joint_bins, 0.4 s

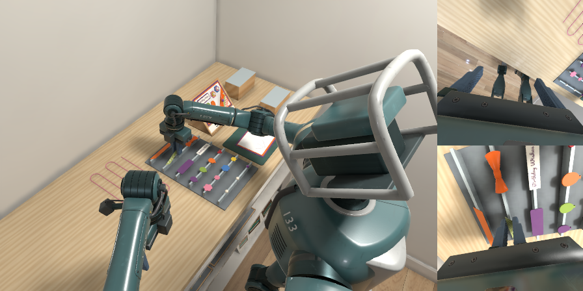R joints 53 40 -40 77 -123 104 -53, 539 -334 49, 1 0 -100, -95 30 -1, 12. L joints 101 35 -83 109 -77 100 -104, 403 110 229, 0 0 -100, 0 -100 0, 110. Torso joints 421. Base. Camera 173 421 920, 18 -68 -71, -96 -29 2

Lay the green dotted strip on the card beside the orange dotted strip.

108 176 134 172 160 126 98 24 128 128 128 128 128 128 128 255 128 128 128 128
